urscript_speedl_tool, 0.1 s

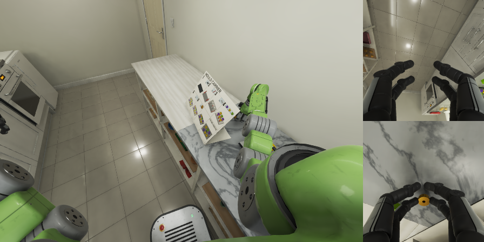R 418 650 590, -6 99 10, -50 5 -87, 5, tips 18 -12 144, 18 9 143, -18 19 146, -18 -18 146. L -691 355 256, -28 94 20, -71 -6 -71, 38, tips 18 27 146, 18 -27 147, -18 -26 146, -18 26 146. Base. Head -17 49. Camera 680, 0 76 65, 100 0 0

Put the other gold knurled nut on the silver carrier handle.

speedl(in_tool([0.002, 0.006, -0.190, 0.06, 0.01, -0.05]), a=5) # right
rq_move(246) # right
set_thumb([0.000, 0.000, 0.000]) # right
set_index([0.000, 0.000, 0.000]) # right
set_middle([0.000, 0.000, 0.000]) # right
set_ring([0.000, 0.000, 0.000]) # right
speedl(in_tool([0.000, 0.000, 0.000, 0.00, 0.00, 0.00]), a=5) # left
rq_move(178) # left
set_thumb([0.000, 0.000, 0.000]) # left
set_index([0.000, 0.000, 0.000]) # left
set_middle([0.000, 0.000, 0.000]) # left
set_ring([0.000, 0.000, 0.000]) # left
set_base([0.000, 0.000, 0.00])
set_head([0.00, 0.00])
